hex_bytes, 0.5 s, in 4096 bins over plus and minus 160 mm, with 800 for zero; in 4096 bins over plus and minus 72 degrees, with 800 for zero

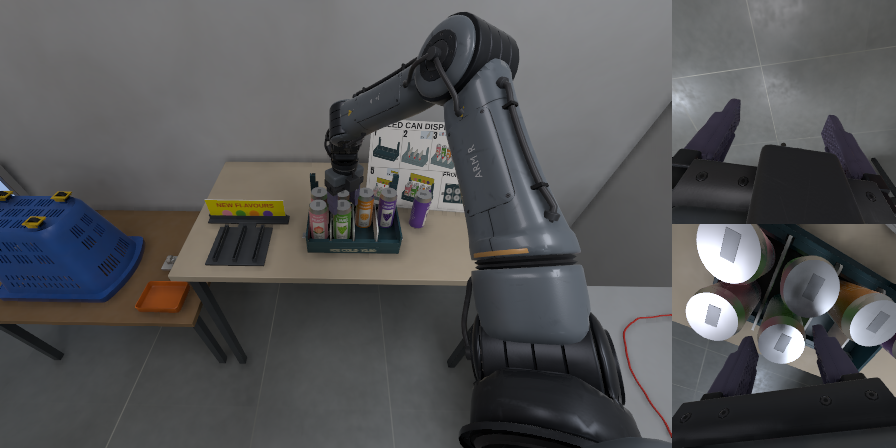R 21 556 637, 0 100 0, 82 0 57, 62. L -451 776 -82, 0 100 0, 34 0 94, 94. Base. Head -70 45. Camera 1522, 0 71 71, 100 0 0

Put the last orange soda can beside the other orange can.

492BDF6677F68048A945D800800800800800800000800800800800800
